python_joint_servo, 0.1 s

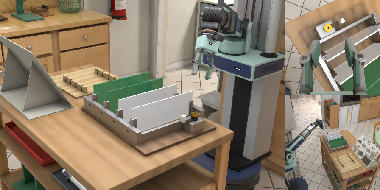R joints -30 106 100 100 0 -71 141, 711 387 212, 49 29 -82, 84 -41 36, 45. Torso joints 588. Base. Camera 1710 1287 688, -58 -72 -39, -78 62 1
arm.servo_j([-0.531, 1.848, 0.100, 0.100, -0.004, -1.240, 2.468])
arm.gripper.move(0.045)
torso.move(0.588)
base.move(0.000, 0.000, 0.000)

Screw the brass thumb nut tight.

finish()
